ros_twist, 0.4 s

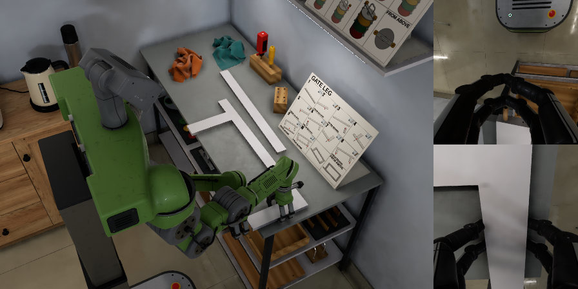R 568 -16 14, 0 -1 -100, 0 -100 1, 52, tips 17 -34 146, 18 34 146, -18 34 146, -18 -34 146. L 377 -32 13, 0 -21 -98, 0 98 -21, 0, tips 19 2 145, 18 -7 146, -18 -4 145, -18 4 145. Base. Camera -81 -810 1463, 30 62 -73, 90 -44 -1

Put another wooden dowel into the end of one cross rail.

right_twist: {linear: {x: -0.003, y: 0.001, z: -0.003}, angular: {x: 0.00, y: 0.00, z: 0.00}}
right_gripper: {position: 0.038}
right_thumb: {thumb_x: 0.000, thumb_y: 0.000, thumb_z: 0.000}
right_index: {index_x: 0.000, index_y: 0.000, index_z: 0.000}
right_middle: {middle_x: 0.000, middle_y: 0.000, middle_z: 0.000}
right_ring: {ring_x: 0.000, ring_y: 0.000, ring_z: 0.000}
left_twist: {linear: {x: 0.022, y: -0.001, z: 0.002}, angular: {x: 0.00, y: 0.00, z: 0.00}}
left_gripper: {position: 0.000}
left_thumb: {thumb_x: 0.000, thumb_y: 0.000, thumb_z: 0.003}
left_index: {index_x: 0.000, index_y: 0.000, index_z: 0.000}
left_middle: {middle_x: 0.000, middle_y: -0.001, middle_z: 0.003}
left_ring: {ring_x: 0.000, ring_y: -0.001, ring_z: 0.004}
cmd_vel: {linear: {x: 0.000, y: 0.000}, angular: {z: 0.000}}
